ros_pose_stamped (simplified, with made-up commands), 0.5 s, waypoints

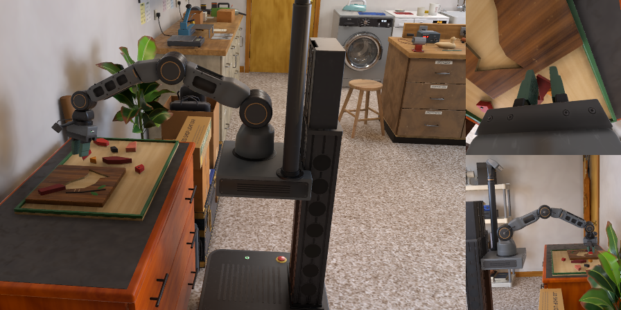R 684 48 82, 12 20 -97, 91 -40 3, 23. Base. Camera 47 1514 755, 5 -91 -41, -100 -7 1
pose: {position: {x: 0.6835, y: 0.0480, z: 0.0822}, orientation: {x: -0.831, y: -0.543, z: -0.107, w: 0.049}}
gripper: {position: 0.0231}
base: {forward: 0.0000, left: 0.0000, turn_left: 0.000}

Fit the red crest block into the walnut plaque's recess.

pose: {position: {x: 0.6594, y: 0.0706, z: 0.0812}, orientation: {x: -0.656, y: -0.743, z: -0.060, w: 0.116}}
gripper: {position: 0.0192}
